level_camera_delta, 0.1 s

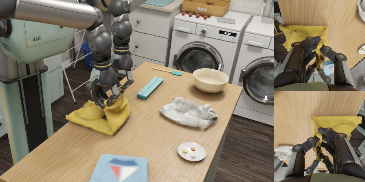R -75 578 915, 9 99 7, -93 6 37, 1, tips 0 -8 143, 23 6 145, 0 11 147, -23 6 145. L -29 579 1018, 2 99 -12, 93 -6 -37, 1, tips 0 8 143, 23 -6 145, 0 -12 147, -23 -5 145. Base. Camera 708, 3 50 87, 100 -6 0

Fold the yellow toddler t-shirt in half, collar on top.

R477506509500500499499t500505498i500500500m500494498r500499500 L476506510500500500499t500496498i500500500m500505498r500500499 B500500500
